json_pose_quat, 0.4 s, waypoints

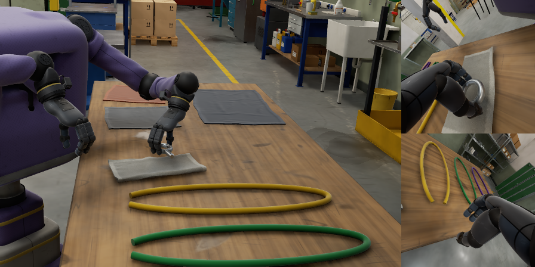R 476 -103 154, 0 -1 -100, 100 3 0, 37, tips 17 14 105, 26 67 107, 7 67 107. L 464 236 55, 0 -1 -100, -15 99 -1, 54, tips 17 -3 105, 26 -73 106, 7 -73 106. Camera 1350 -832 592, -54 77 -33, 81 59 6
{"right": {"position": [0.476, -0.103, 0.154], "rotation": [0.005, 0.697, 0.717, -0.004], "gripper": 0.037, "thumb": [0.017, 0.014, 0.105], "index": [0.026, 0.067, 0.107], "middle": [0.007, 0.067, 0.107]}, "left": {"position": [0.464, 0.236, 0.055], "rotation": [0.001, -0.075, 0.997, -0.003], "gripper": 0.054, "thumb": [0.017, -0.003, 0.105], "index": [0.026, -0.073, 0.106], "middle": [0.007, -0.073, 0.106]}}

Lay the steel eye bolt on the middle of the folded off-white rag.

{"right": {"rotation": [0.009, 0.697, 0.717, -0.001], "thumb": [0.017, 0.014, 0.106], "index": [0.026, 0.066, 0.107]}, "left": {"position": [0.464, 0.205, 0.024], "rotation": [0.002, -0.076, 0.997, -0.004], "gripper": 0.040, "thumb": [0.019, -0.028, 0.103], "index": [0.026, -0.058, 0.104], "middle": [0.007, -0.065, 0.106]}}
